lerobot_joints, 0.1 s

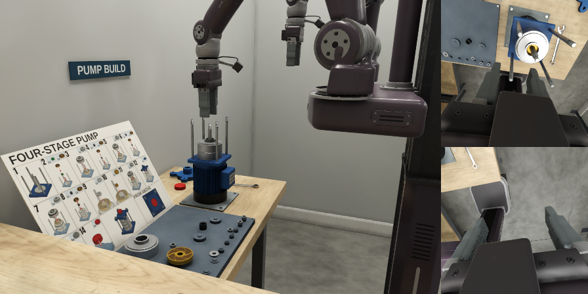R joints 25 -2 -3 134 0 51 -29, 287 -295 1155, 1 0 -100, 6 -100 0, 94. L joints -14 9 48 79 1 43 16, 439 91 1018, 0 -1 -100, 5 -100 1, 44. Torso joints 778. Base. Camera -24 996 1180, 41 -88 -26, -91 -42 0
{"right_j1.pos": 25.3, "right_j2.pos": -2.1, "right_j3.pos": -3.1, "right_j4.pos": 133.9, "right_j5.pos": 0.4, "right_j6.pos": 50.8, "right_j7.pos": -28.9, "right_grip.pos": 100, "left_j1.pos": -14.1, "left_j2.pos": 9.5, "left_j3.pos": 48.0, "left_j4.pos": 79.0, "left_j5.pos": 0.8, "left_j6.pos": 43.5, "left_j7.pos": 16.4, "left_grip.pos": 47, "t1.pos": 778.3, "forward.pos": 0.0, "left.pos": 0.0, "turn_left.pos": 0.0}

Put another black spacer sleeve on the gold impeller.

{"right_j1.pos": 25.3, "right_j2.pos": -2.2, "right_j3.pos": -3.1, "right_j4.pos": 133.9, "right_j5.pos": 0.4, "right_j6.pos": 50.8, "right_j7.pos": -28.8, "right_grip.pos": 100, "left_j1.pos": -7.3, "left_j2.pos": 5.0, "left_j3.pos": 51.0, "left_j4.pos": 84.7, "left_j5.pos": 0.5, "left_j6.pos": 39.7, "left_j7.pos": 9.8, "left_grip.pos": 47, "t1.pos": 778.3, "forward.pos": 0.0, "left.pos": 0.0, "turn_left.pos": 0.0}
